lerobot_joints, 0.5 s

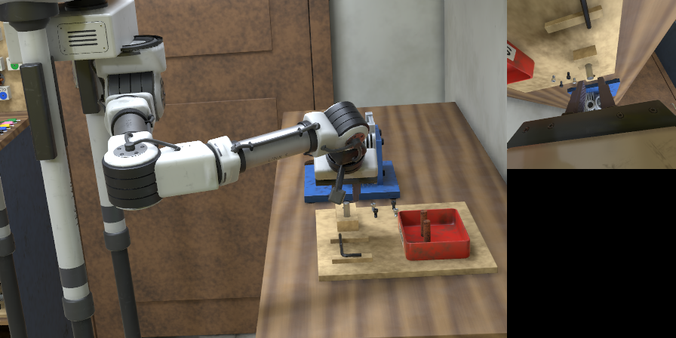R joints 84 83 -89 114 118 -76 116, 638 -68 78, -1 61 -79, -100 -1 0, 24. Torso joints 648. Base. Camera 628 -1573 657, -10 94 -32, 99 8 -8
{"j1.pos": 84.4, "j2.pos": 83.2, "j3.pos": -89.2, "j4.pos": 114.3, "j5.pos": 117.8, "j6.pos": -75.8, "j7.pos": 115.5, "grip.pos": 22, "t1.pos": 647.8, "forward.pos": 0.0, "left.pos": 0.0, "turn_left.pos": 0.0}

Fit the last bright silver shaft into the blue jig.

{"j1.pos": 84.5, "j2.pos": 82.6, "j3.pos": -89.5, "j4.pos": 114.0, "j5.pos": 117.7, "j6.pos": -75.7, "j7.pos": 115.1, "grip.pos": 19, "t1.pos": 647.8, "forward.pos": 0.0, "left.pos": 0.0, "turn_left.pos": 0.0}
